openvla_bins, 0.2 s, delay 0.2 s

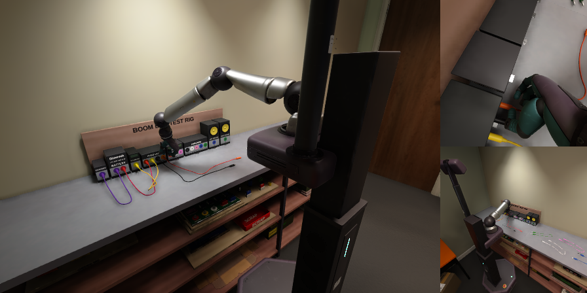R -299 52 1114, -50 78 36, 77 22 59, 10, tips 17 29 107, 18 65 108, 7 43 74, -10 41 65, -21 39 59. Base. Camera 515, -3 -92 -38

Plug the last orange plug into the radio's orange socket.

167 118 128 134 175 134 27 128 128 128 128 128 128 128 128 128 128 128 128 128 128 128 128 128 128
